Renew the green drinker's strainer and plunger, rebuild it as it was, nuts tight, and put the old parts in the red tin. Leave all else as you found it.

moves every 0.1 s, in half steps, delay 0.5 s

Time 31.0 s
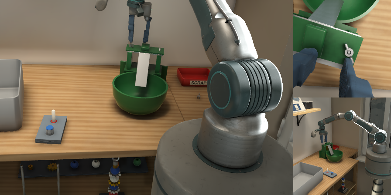C530 R500633593500600499400500506040e532539508

R534496476
R543496492
R543496505
R530496523
R514498539
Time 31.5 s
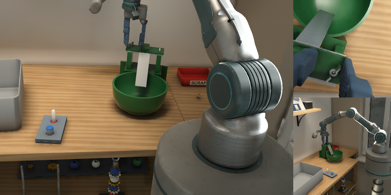C530 R497633582500600500400500506040e531531502

R505498546
R500498543
R488498532
R470498519
R460496500
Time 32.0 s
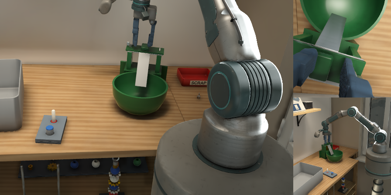C530 R505633582499600500400499506040e535528502

R462496486
R472496468
R485496456
R495496448
R503496450
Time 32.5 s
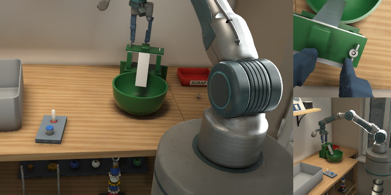C530 R502633593500600499400500506040e534538508

R520496462
R534496476
R543496492
R544496507
R532496525
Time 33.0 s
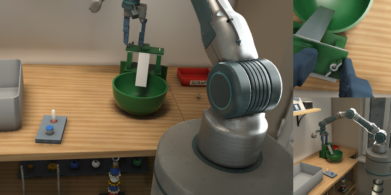C530 R496633584500600500400500506040e531533503

R514498539
R503498545
R500498543
R487498534
R472498518
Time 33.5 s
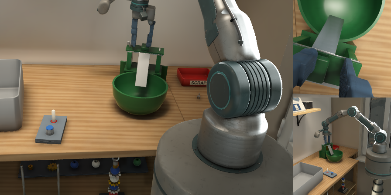C530 R505633581499600500400499506040e535527500

R460496495
R459496478
R471496478
R489496488
hold
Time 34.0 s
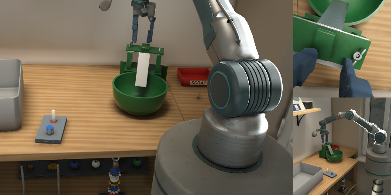C530 R504633593500600499400500506040e535537507

hold
hold
hold
hold
hold
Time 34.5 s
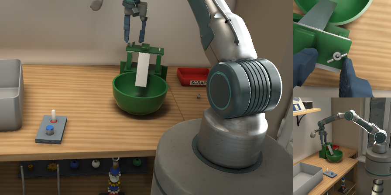C530 R497633590500600500400500506040e531537506

hold
R493496502
R485496503500496500500
R487500481500474500500
R498502459502450501500
R506502463502438501500
R508506478500440500500
R507510492500462500500
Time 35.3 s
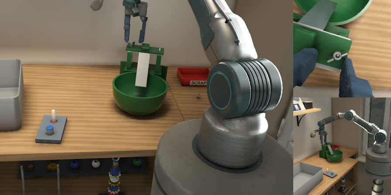C530 R497633590500600500400500506040e530538507

R504504498500488500485
R504498498
hold
hold
R501496496500496500500
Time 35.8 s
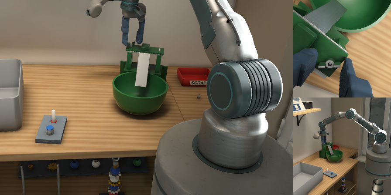C530 R495634585499600500405499469040e530534504

R504496493500476500500
R507496492500454500490
R508496491500444500500
R508496491500446500500
R507494492500458500500
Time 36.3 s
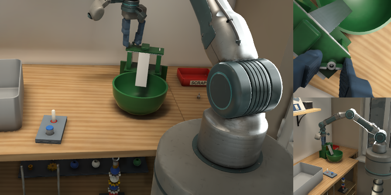C530 R496636585500600500409500459033e530534504

R505492494500470500500
R505492494500476500500
R504492495500480500500
R504494495500488500500
hold
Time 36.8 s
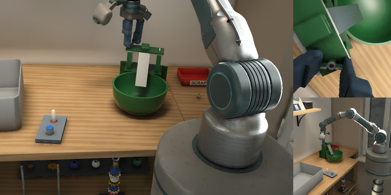C530 R497635584500600500431500428032e531532503

hold
R501484496
R497470492
R477466475500506500500
R455474454500516500500
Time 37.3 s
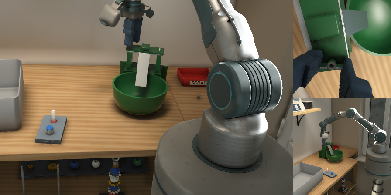C530 R498634583500600499448499415032e531531502

R437502438500530500500
R427530432500544500500
R427552432500554500500
R431560433499558502500
R436566437500562503500
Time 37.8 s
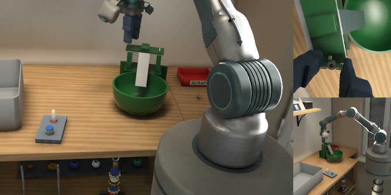C530 R497631582500600499448499415032e531529500

R439570439500564503500
R445578445499562502500
R452586451500560500500
R461596459502556501500
R469598468502548501500
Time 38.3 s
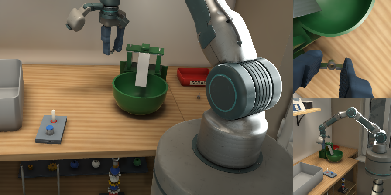C530 R477639564501600500417500444032e520528494

R481594479502532501500
R492584488502518501500
R498560493
R500534497
R501512498
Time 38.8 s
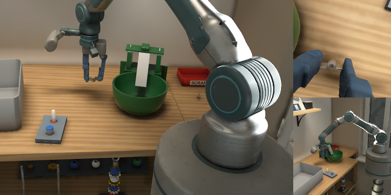C530 R462662550501600500400501498032e508538493

R501502498500500500512
hold
hold
hold
hold
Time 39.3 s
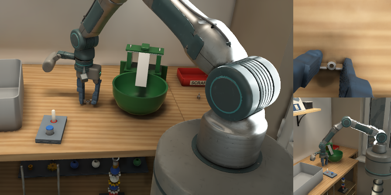C530 R459682548500600500401500515032e502550497

hold
hold
hold
R503496500
hold
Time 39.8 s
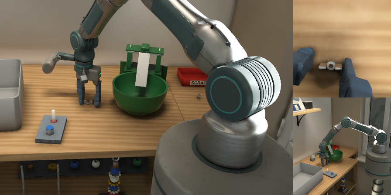C530 R459683548500600500401500515044e502551497

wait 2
R498484499
R496468499
R502440501
R510418506
R524406515
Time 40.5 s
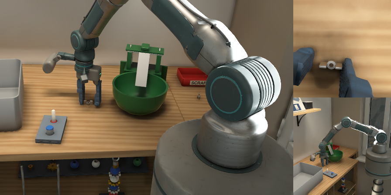C530 R459683548500600500401500515044e502551497

R537406524499498502503
R548412533499496502503
R556418540500496500503
R561424542501496498503
R564428545501496498500
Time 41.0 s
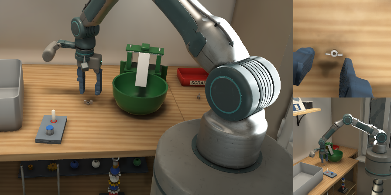C530 R460669549500600500401500515044e505543495

R567434547500496500500
R570438550500496500500
R572440551498496499500
R572442551
R574448553501496498500
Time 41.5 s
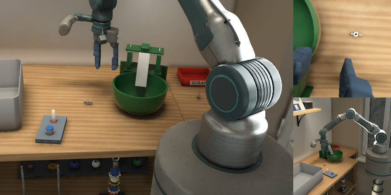C530 R472649558499600500401499512047e517530494

R576454552
R575472551
R567492547500498500500
R545512531
R519520511
